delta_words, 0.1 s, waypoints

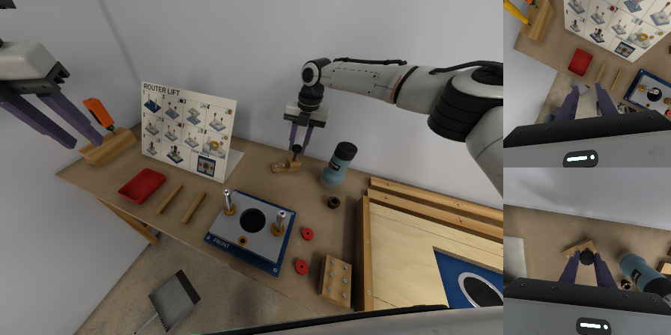R 171 410 483, 0 100 0, 91 0 -40, 34. L -350 213 278, -4 98 20, 98 0 19, 40. Base. Head -6 47. Camera 514, 0 73 68, 100 0 0

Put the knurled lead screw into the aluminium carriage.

R left 1 up 47 near 2 close 10 B499500500 E498497
